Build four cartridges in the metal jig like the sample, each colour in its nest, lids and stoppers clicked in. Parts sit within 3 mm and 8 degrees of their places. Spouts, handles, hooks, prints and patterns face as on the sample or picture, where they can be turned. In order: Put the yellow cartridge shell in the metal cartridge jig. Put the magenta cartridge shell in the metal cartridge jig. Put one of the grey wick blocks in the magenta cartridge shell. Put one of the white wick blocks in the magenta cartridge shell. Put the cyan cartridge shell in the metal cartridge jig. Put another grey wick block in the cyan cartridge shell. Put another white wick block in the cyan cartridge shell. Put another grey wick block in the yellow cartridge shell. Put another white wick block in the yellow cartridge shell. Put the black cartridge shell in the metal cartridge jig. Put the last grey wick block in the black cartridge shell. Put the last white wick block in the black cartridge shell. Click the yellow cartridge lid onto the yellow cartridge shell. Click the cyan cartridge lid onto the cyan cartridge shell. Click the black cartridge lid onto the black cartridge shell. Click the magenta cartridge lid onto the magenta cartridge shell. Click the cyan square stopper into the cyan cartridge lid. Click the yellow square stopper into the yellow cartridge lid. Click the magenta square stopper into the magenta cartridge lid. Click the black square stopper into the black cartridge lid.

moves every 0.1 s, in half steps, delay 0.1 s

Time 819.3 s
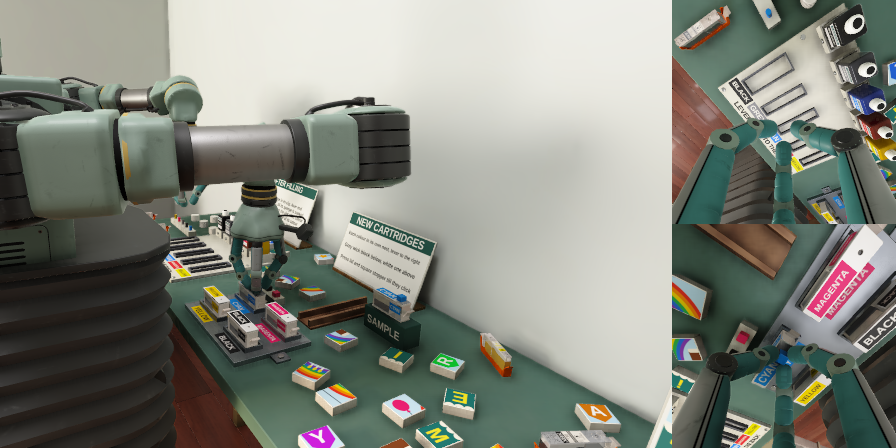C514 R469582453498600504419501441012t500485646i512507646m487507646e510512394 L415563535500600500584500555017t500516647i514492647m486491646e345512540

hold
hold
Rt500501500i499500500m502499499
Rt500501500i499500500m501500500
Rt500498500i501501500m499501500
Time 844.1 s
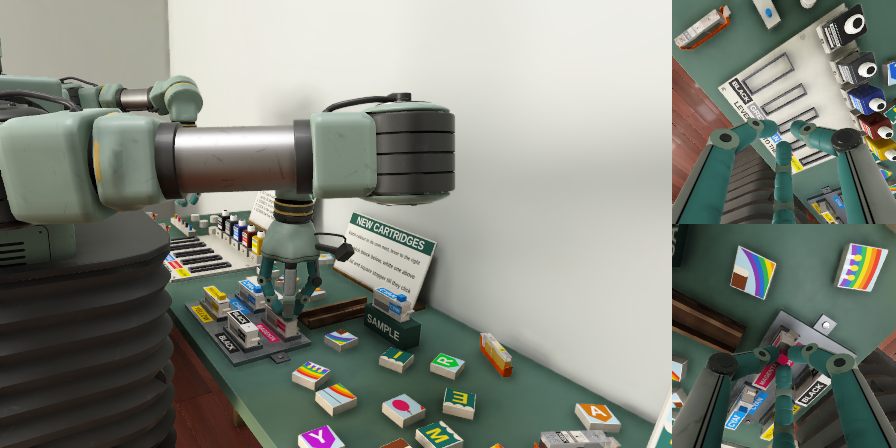C514 R485582430497600501418498443012t500486646i512507646m487507646e516511366 L415563535500600500584500555017t500516647i514492647m486491646e345512540

Rt500497500i503502500m497501500
Rt500495500i504502500m496502500
Ri504502500m496502500
Rt500497500i504502500m497502500
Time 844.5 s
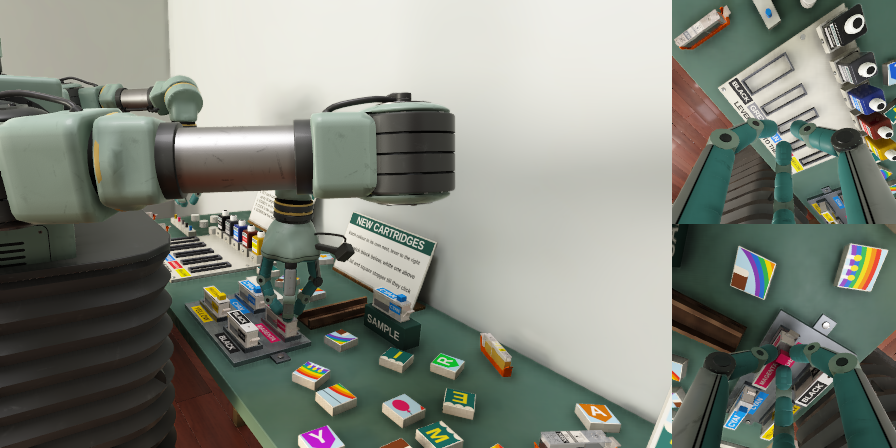C514 R485582430497600501418498443018t500483646i514508646m485508646e516511366 L415563535500600500584500555017t500516647i514492647m486491646e345512540

Rt500498500i503502500
hold
Rm499501500
Rt500499500
hold
R499490498
R500478500499500496500
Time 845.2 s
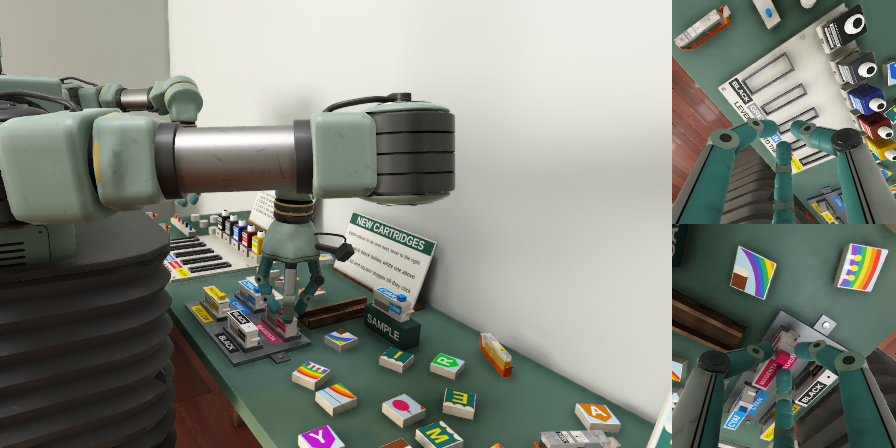C514 R485582430497600501418498443026t500479646i518511646m481511646e516511366 L415563535500600500584500555017t500516647i514492647m486491646e345512540

R498472501
hold
R498492497499500498500
hold
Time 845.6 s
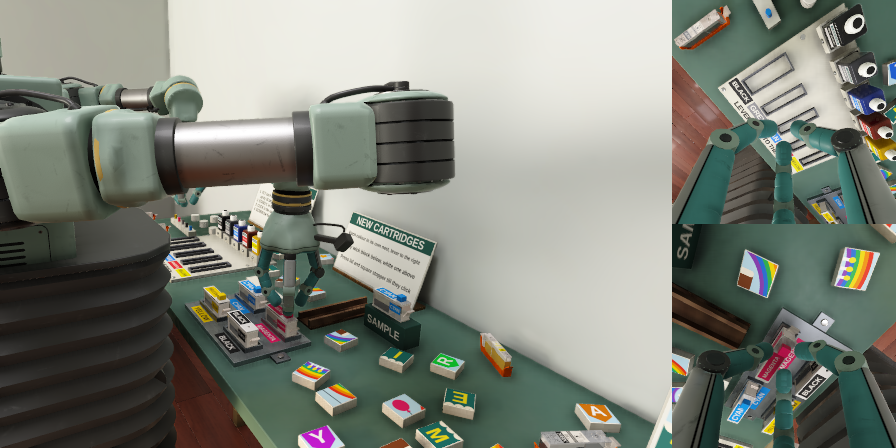C514 R485578430499600501418500443027t500479646i518511646m481511646e516508367 L415563535500600500584500555017t500516647i514492647m486491646e345512540

hold
hold
Rt500504500i496498500m504498500
hold
hold
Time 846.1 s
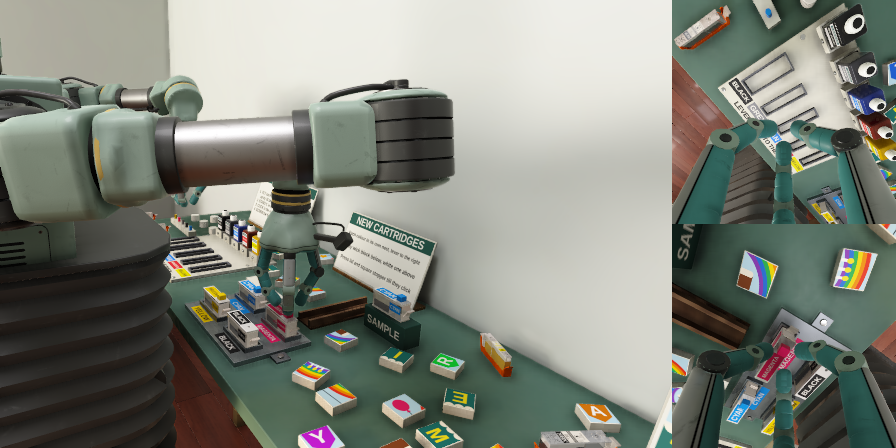C514 R485578430500600500418500443025t500479646i518510646m482510646e516508367 L415563535500600500584500555017t500516647i514492647m486491646e345512540

Rt500504500i496498500m504498500
Ri496498500m504498500
Rt500504500i496498500m504498500
Rt500504500i496498500m504498500
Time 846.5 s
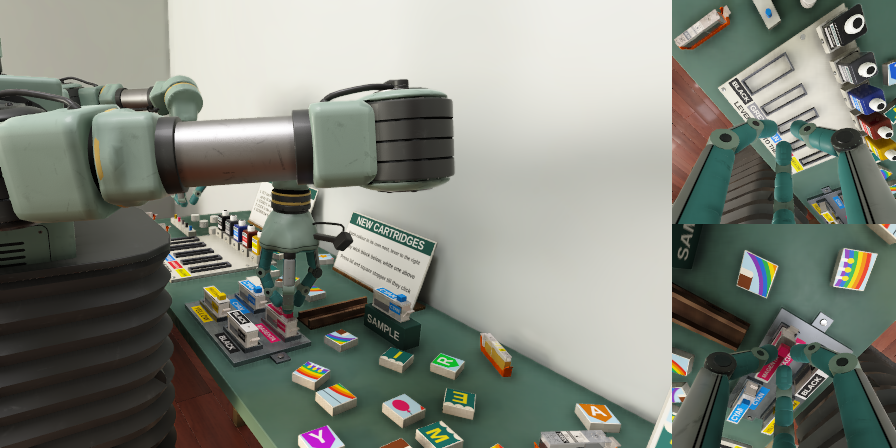C514 R485578430500600500418500443015t500484646i513508646m487508646e516508367 L415563535500600500584500555017t500516647i514492647m486491646e345512540

Rt500504500i496498500m504498500
Rt500504500i496497500m504498500
Rt500504500i496497500m504497500
Rt500504500i496497500m504497500
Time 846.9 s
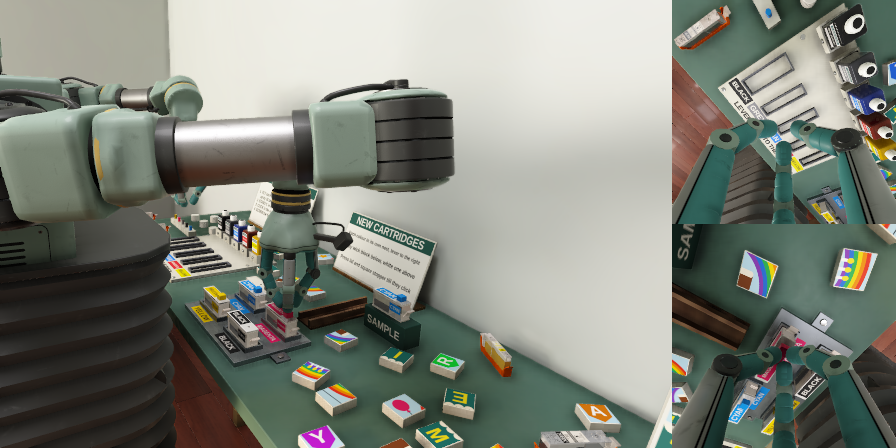C514 R485578430500600500418500443005t500489646i509505647m491506647e516508367 L415563535500600500584500555017t500516647i514492647m486491646e345512540

Rt500504500i496498500m504497500
R500502497t500504501m504498500
R500510497t500502499i496498498m504498498
R500518497t500505497i493496496m507496496
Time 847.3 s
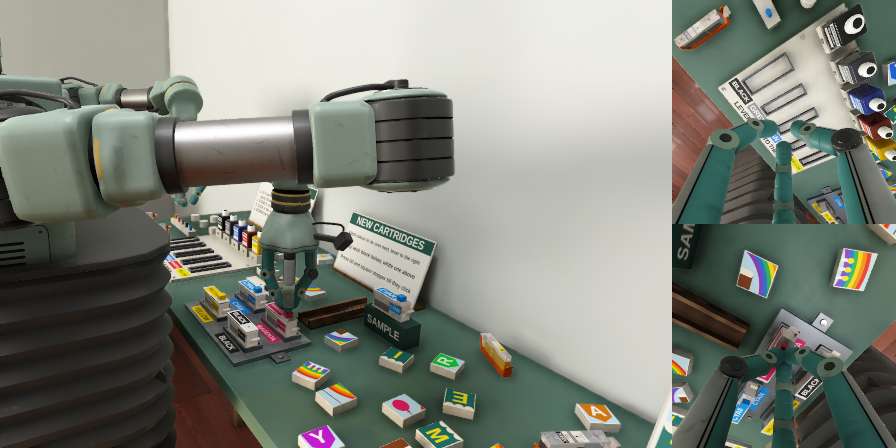C514 R485578430500600500418500443000t500492647i507504648m493504648e516508367 L415563535500600500584500555017t500516647i514492647m486491646e345512540

R499522498t500505497i492495496m508495496
R500526497m507496497
R500532497i493497497
R500534497
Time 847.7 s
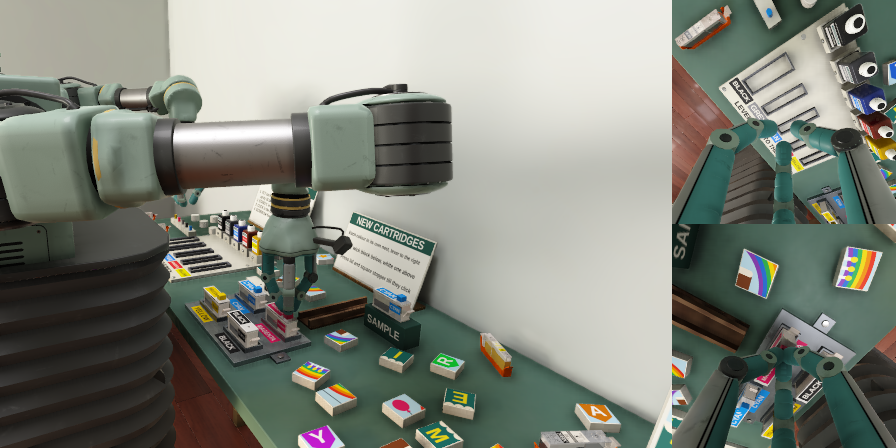C514 R485580430500600501418501443000t500492647i506502647m494502647e516509367 L414563535500600500584500555017t500516647i514492647m486491646e345512540

R502536496m506497497
Ri493498498
Rt500513493i484493491m514493491
Rt500520488i476487483m523487483
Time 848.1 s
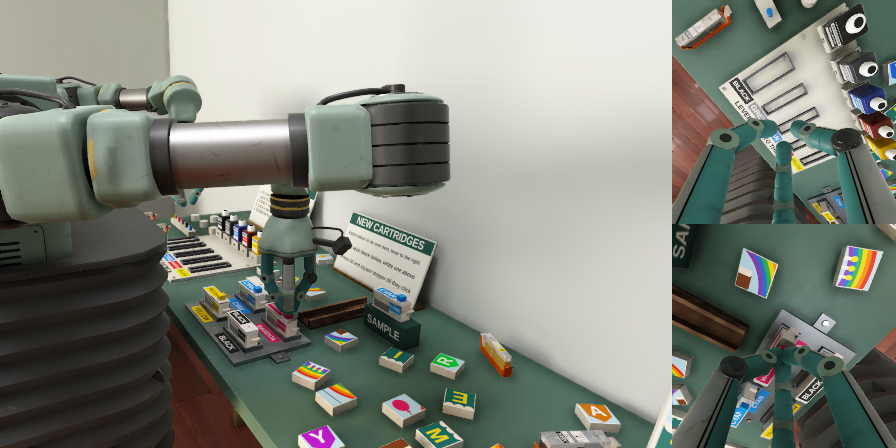C514 R485580430500600501418501443000t500492647i506502646m494502646e516509367 L414563535500600500584500555017t500516647i514492647m486491646e345512540

Rt500524486i472485479m528485479
Rt500523486
Ri473486480
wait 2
R501520494
R501500494
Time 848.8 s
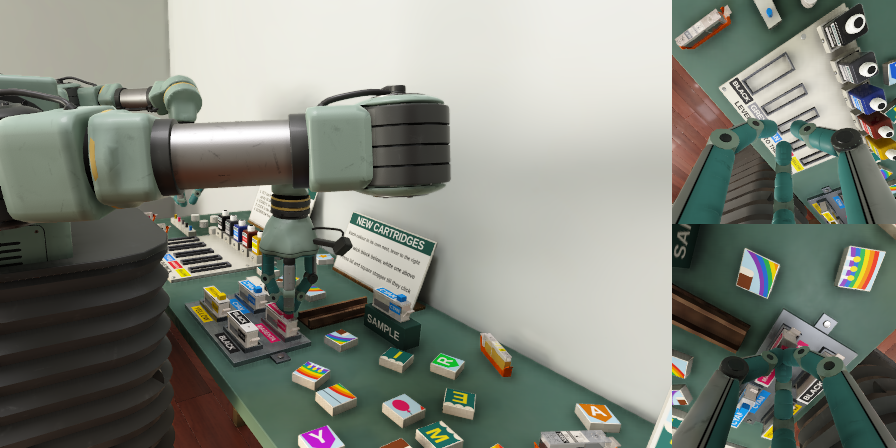C514 R485580430500600501418501443000t500493647i505501645m495502645e516510367 L415563535500600500584500555017t500516647i514492647m486491646e345512540

R498488504
R492482516
R482480543
R473486568500500500500m527485478
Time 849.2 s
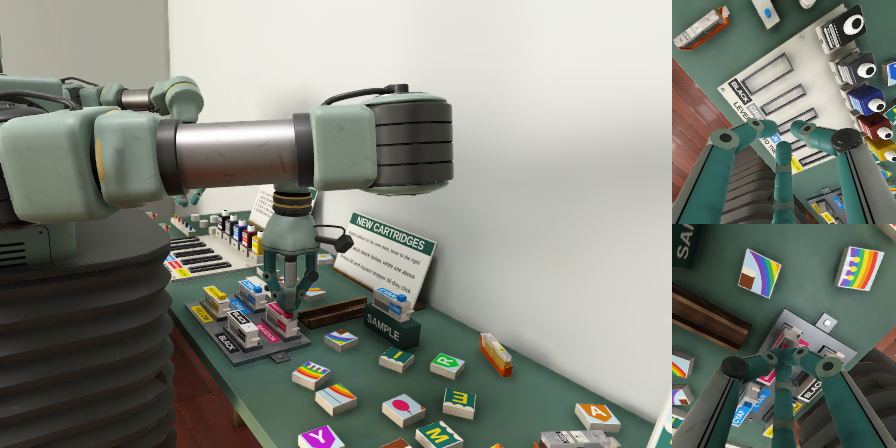C514 R486579431500600500418500443000t500493647i505502646m495502646e516509369 L415564535500600500584500555017t500516647i514492647m486491646e345512540

R467494590
R464498602
R465498606500502500500t500519488i476488482m523488482
R466498608t500505494i491496492m508496492
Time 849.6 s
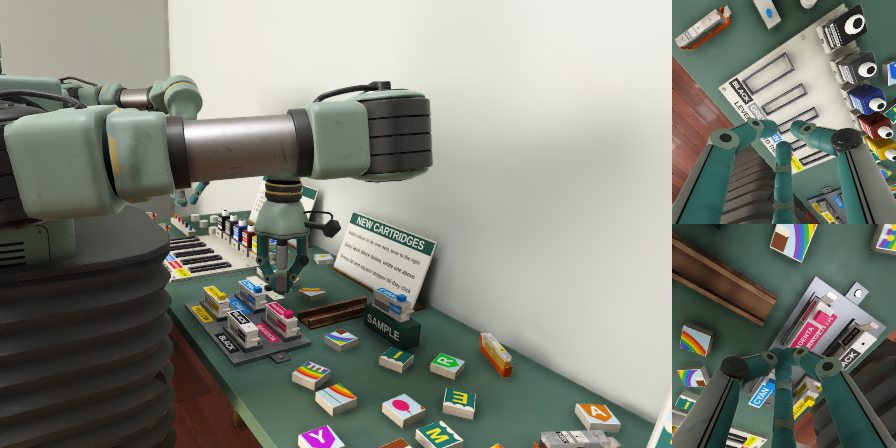C514 R480578446500600500418499443000t500493647i505502646m495502647e513508384 L415563535500600500584500555017t500516647i514492647m486491646e345512540

R467500602t500491499i508505499m491505499
R468502594503502500500t500487500i513508501m486508501
R474510572m487508502
R484522545m492505502
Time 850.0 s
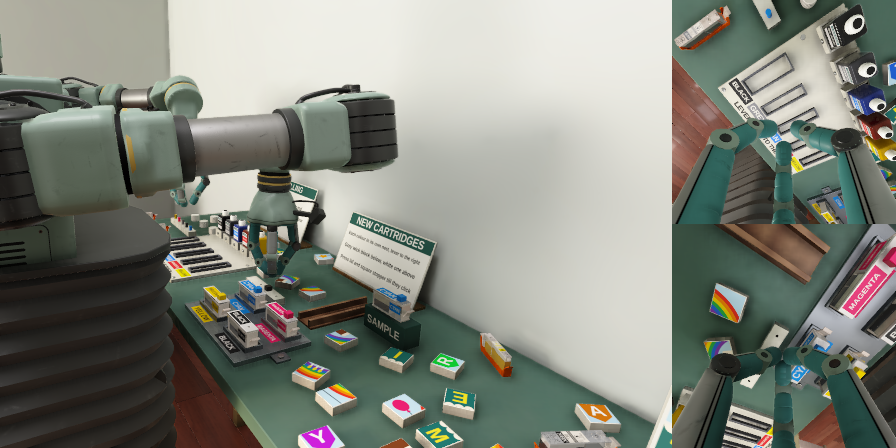C514 R474578465499600499417499444009t500486646i510505645m489505645e506509403 L415563535500600500584500555017t500516647i514492647m486491646e345512540

R493524520m497502500
R498516504i501501500
hold
Rm501500500
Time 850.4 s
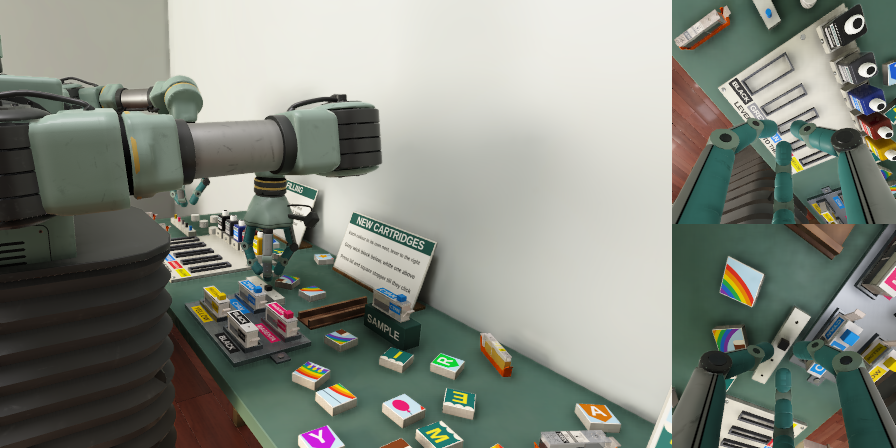C514 R472582472499600500417499445025t500479647i518509647m482510647e503512409 L415563535500600500584500555017t500516647i514492647m486491646e345511540

Rt500501500i499501500
hold
R500506497
R499518496
R499528496
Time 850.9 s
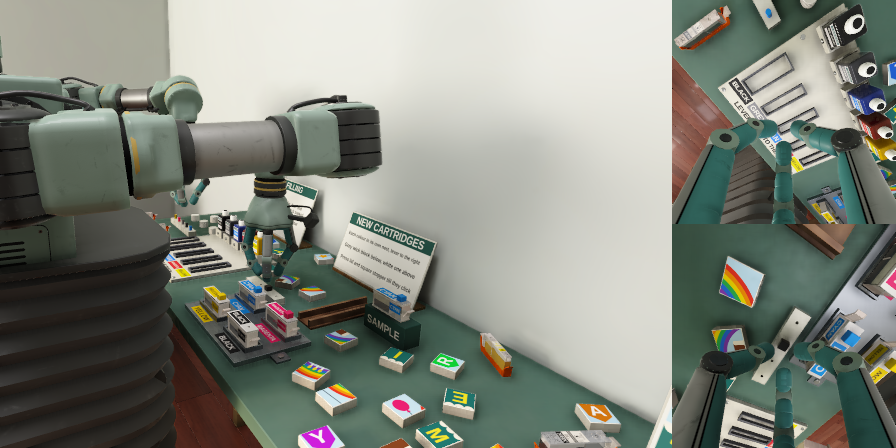C514 R472582472499600500417500444024t500480647i517510647m482510647e503512408 L415563535500600500584500555017t500516647i514492647m486491646e345511540

R498530497
R499522498
R499512498
R500504497
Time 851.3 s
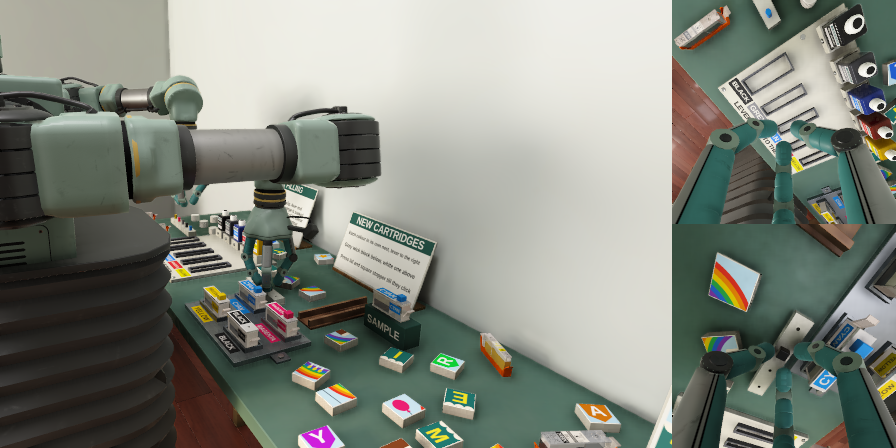C514 R472587471499600500417499444024t500480647i517510647m482510647e503516409 L415563535500600500584500555017t500516647i514492647m486491646e345512540

hold
Rt500501500i499499500m501500500
Rt500505500i495497500m504498500
Rt500505500
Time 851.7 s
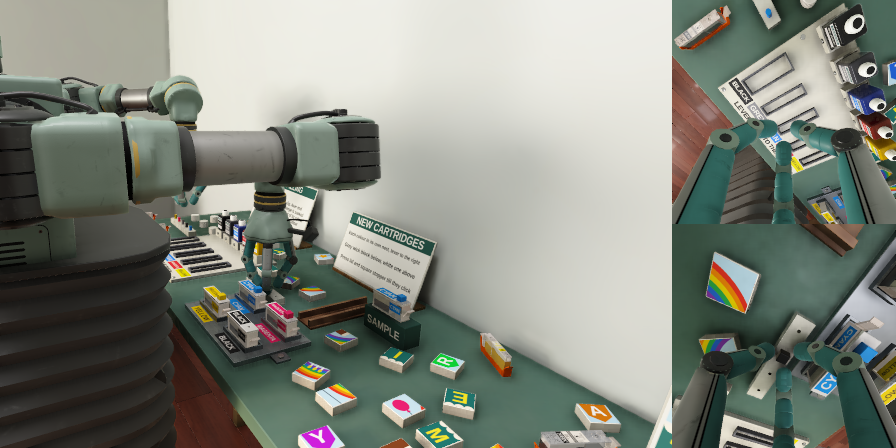C514 R472588471499600500417499444023t500481647i517510647m483510647e503516409 L415563535500600500584500555017t500516647i514492647m486491646e345511540

Rt500505500m504498500
R499498498t500503499i496497498m504498499
Rt500503499i496497498m504498498
Rt500503499i496497498m504498498
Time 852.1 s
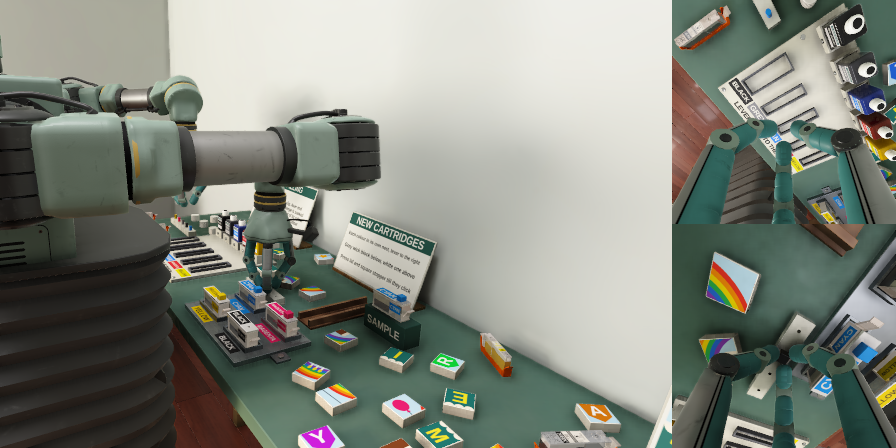C514 R472588471499600500417499445013t500486647i512507647m487508647e503516409 L415563535500600500584500555017t500516647i514492647m486491646e345512540

R498490497i496498499
R498478497
R500466497
R500462497
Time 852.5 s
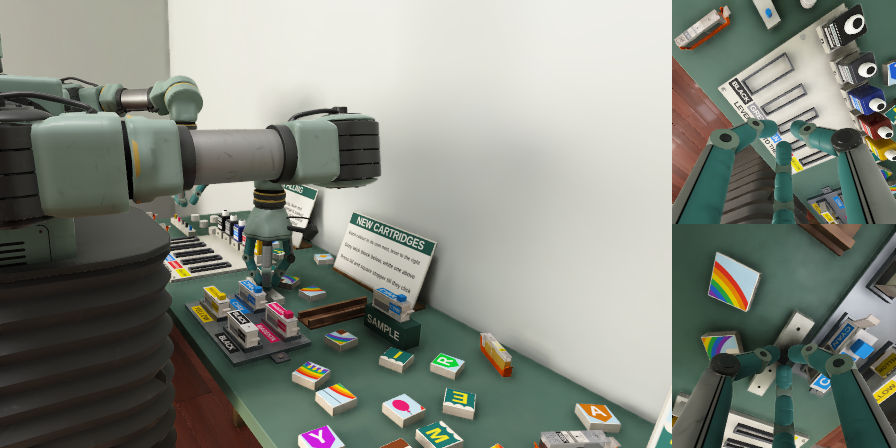C514 R472586471499600500417500445012t500486647i512507647m487507646e503515409 L415563535500600500584500555017t500516647i514492647m486491646e345512540

R500468497m502499499
Rt500502499i498499498
R499492498499500498500t500501499i498499499
Rm501499500
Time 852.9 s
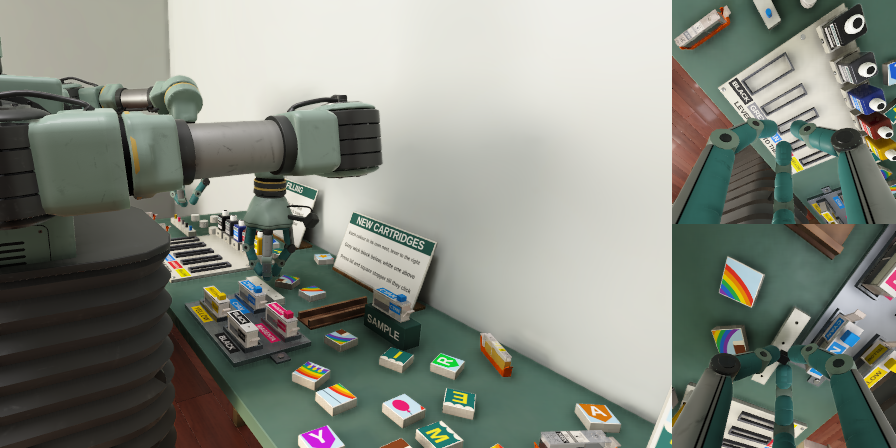C514 R472582471499600500417500445012t500486647i512507646m487507646e503512408 L415563535500600500584500555017t500516647i514492647m486491646e345511540

Rt500502499i497498499m502498499
R499498496m503498499
R500484493
R500464490
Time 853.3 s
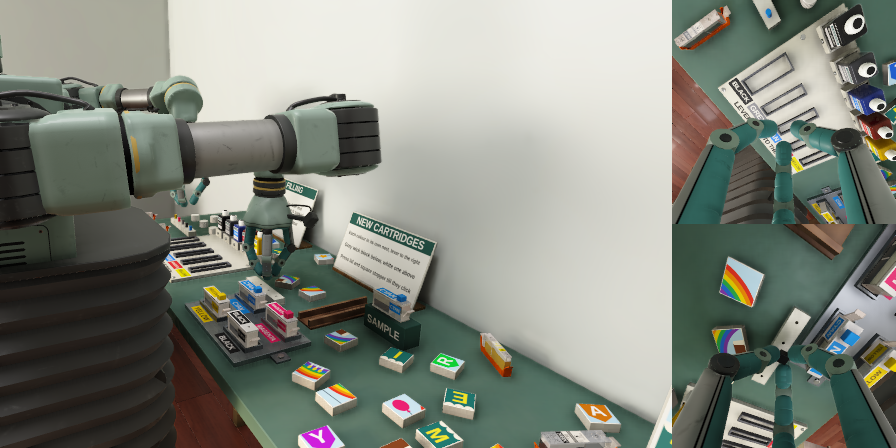C514 R472582471500600500417500445012t500486646i512507647m487507646e503512409 L415563535500600500584500555017t500516647i514492647m486491646e345512540

R500458463
R497472422503500500500
R497488385503502500500
R497496370503504500500
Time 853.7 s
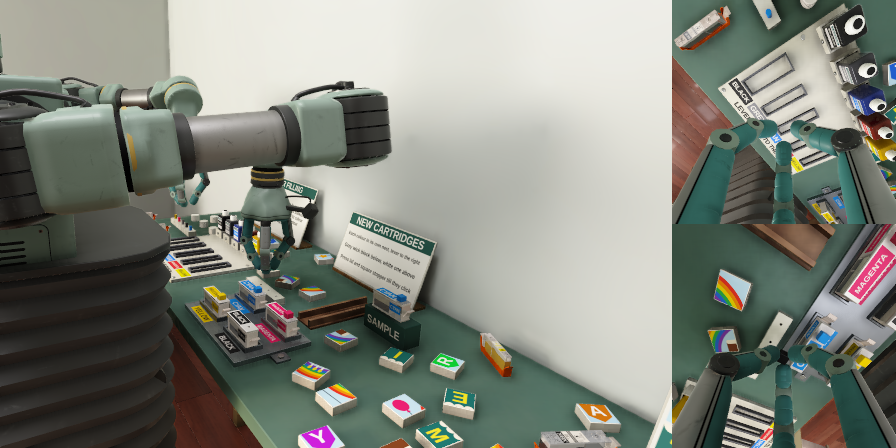C514 R472576463500600501417500445012t500486646i512507647m487507646e505508404 L415564535500600500584500555017t500516647i514492647m486491646e345511540

R499498366502504499500
R497498365502502499500
R496498368502502499500
R495498374502502499500
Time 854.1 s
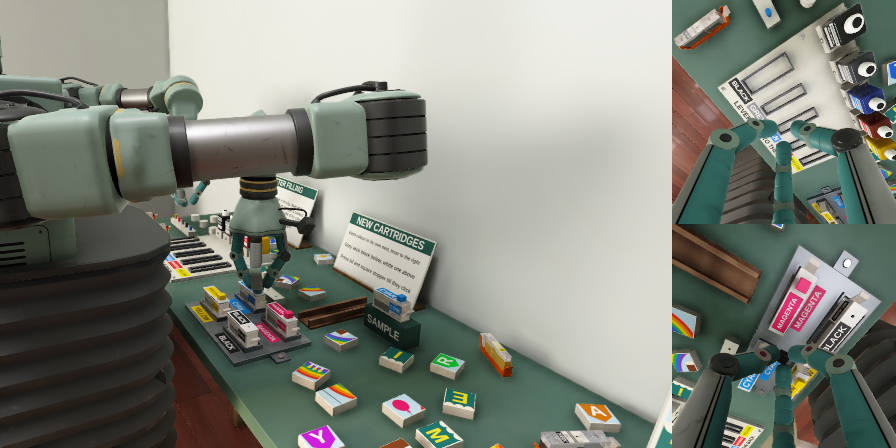C514 R472576439501600503416502446012t500486646i512507647m487507646e513508385 L415563535500600500584500555017t500516647i514492647m486491646e345512540

R497502392
R497508420500502500500
R498508451
hold
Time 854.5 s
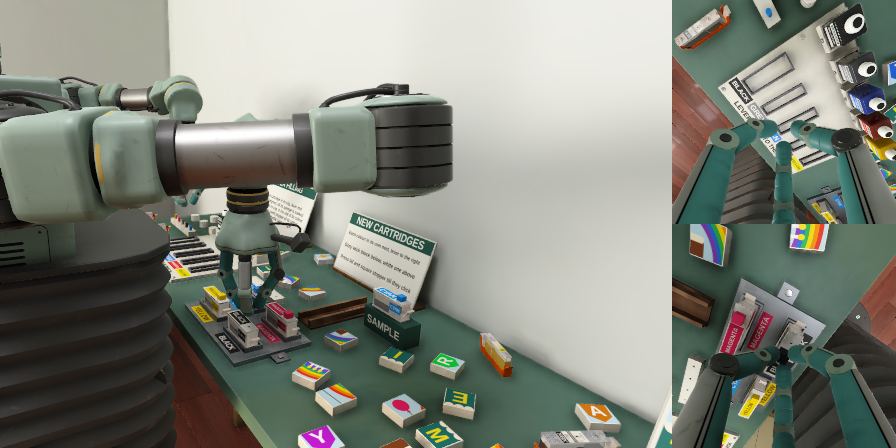C514 R471577422501600504415503448012t500486646i512507647m487507646e516509368 L415563535500600500584500555017t500516647i514492647m486491646e345512540

R500500493
hold
hold
hold
R499498496500502497500
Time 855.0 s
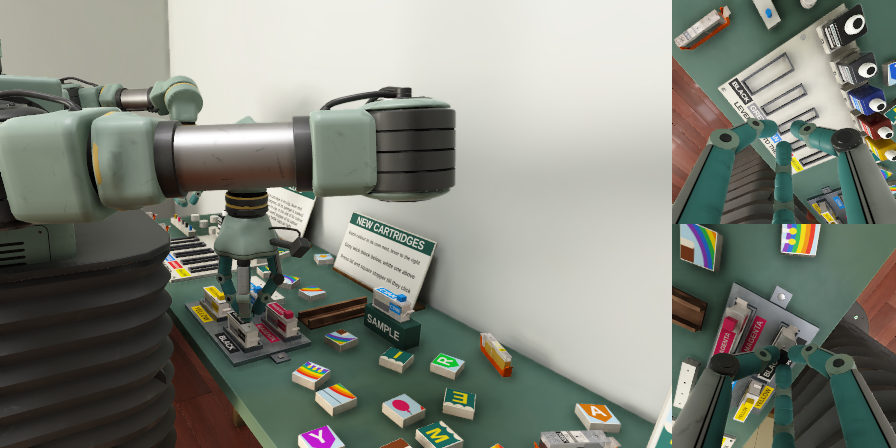C514 R471578420501600503415503448012t500486646i512507647m487507646e516510365 L415564535500600500584500555017t500516647i514492647m486491646e345512540

R499500498499504496500
R499500498498506494500
R499500498498506494500
R498500497500508493500
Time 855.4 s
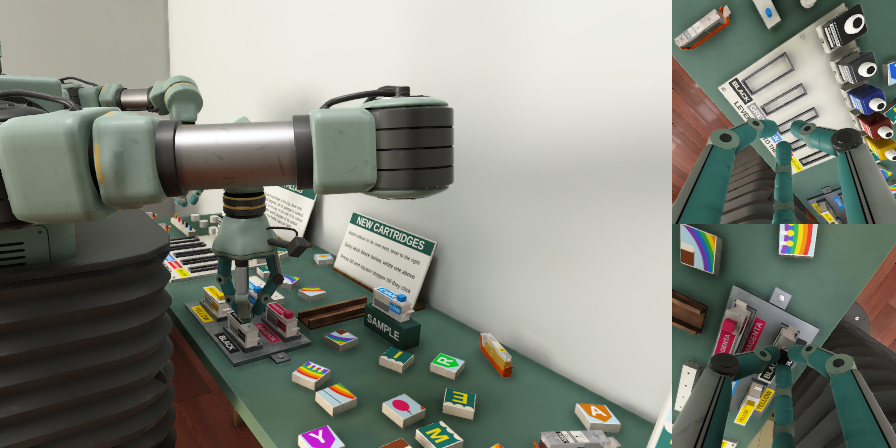C514 R471578420504600502414505450012t500486646i512507647m487507646e516509367 L415563535500600500584500555017t500516647i514492647m486491646e345512540

R498500497500508493500
R498502497498508494500
R499502498498506494500
R499506498
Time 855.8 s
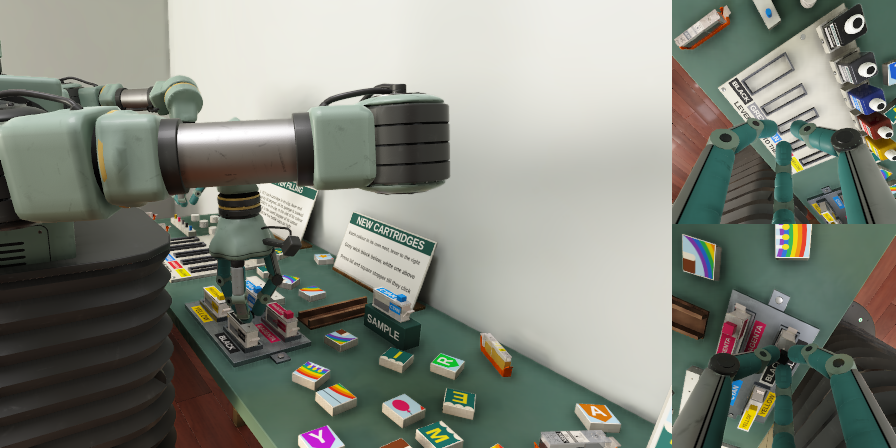C514 R471578420508600501412508454012t500486646i512507647m487507646e516509370 L415563535500600500584500555017t500516647i514492647m486491646e345512540

R499512498499504496500
R499514498
R498514497
hold
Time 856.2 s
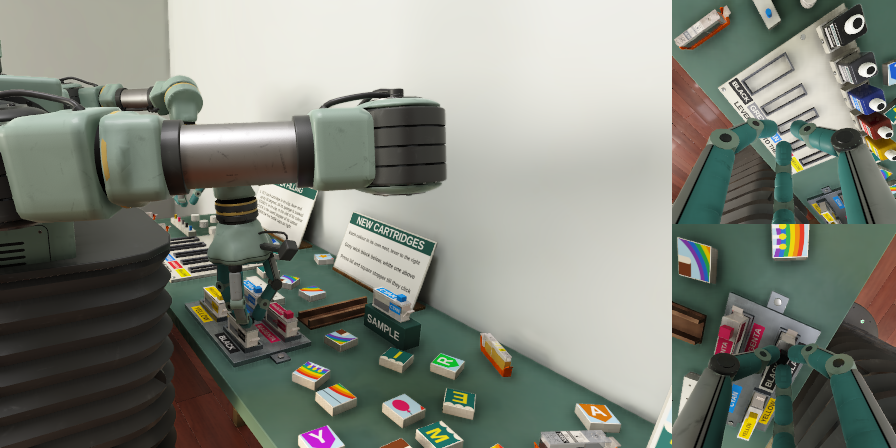C514 R471581420510599500411509456012t500486646i512507647m487507646e515510372 L415563535500600500584500555017t500516647i514492647m486491646e345512540

hold
R500502497
hold
hold
